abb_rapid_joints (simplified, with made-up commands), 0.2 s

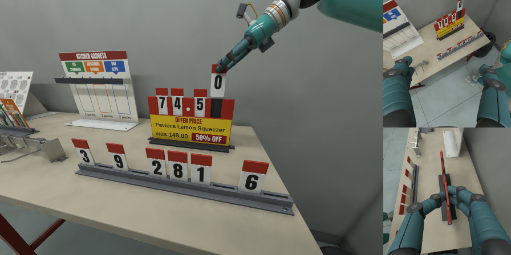R joints 70 48 -24 80 92 -78 57, 613 -128 1071, 28 69 -67, 93 -37 1, 0, tips 0 -8 144, 12 7 146, -12 8 146. L joints 34 93 47 118 -55 104 -85, 293 319 1282, 50 -41 -76, -74 -66 -13, 126, tips 0 75 145, 12 -74 147, -12 -74 147. Torso joints 468. Base. Head -5 23. Camera 200 -7 1054, 92 -7 -39, -8 -100 0
T_ROB_R: MoveAbsJ [70.5,48.3,-24.2,80.5,91.5,-77.5,57.5], v10, fine, tool0;
T_ROB_R: g_MoveTo 0.0;
T_ROB_R: Set_thumb [0.0,-7.6,144.4];
T_ROB_R: Set_index [11.5,6.6,146.1];
T_ROB_R: Set_middle [-11.5,7.8,146.2];
T_ROB_L: MoveAbsJ [34.0,92.7,47.1,117.6,-55.4,104.2,-85.4], v10, fine, tool0;
T_ROB_L: g_MoveTo 126.1;
T_ROB_L: Set_thumb [0.0,75.1,145.5];
T_ROB_L: Set_index [11.5,-74.1,146.5];
T_ROB_L: Set_middle [-11.5,-74.1,146.5];
Set_torso [468.2];
Set_base [0.0,0.0,0.0];
Set_head [-4.6,22.9];

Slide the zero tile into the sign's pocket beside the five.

T_ROB_R: MoveAbsJ [69.9,48.1,-24.2,80.6,91.4,-77.2,57.2], v30, fine, tool0;
T_ROB_R: g_MoveTo 0.1;
T_ROB_R: Set_thumb [0.0,16.0,130.7];
T_ROB_R: Set_index [11.5,-12.1,136.5];
T_ROB_R: Set_middle [-11.5,-11.7,136.3];
Set_base [-0.1,-0.1,0.0];
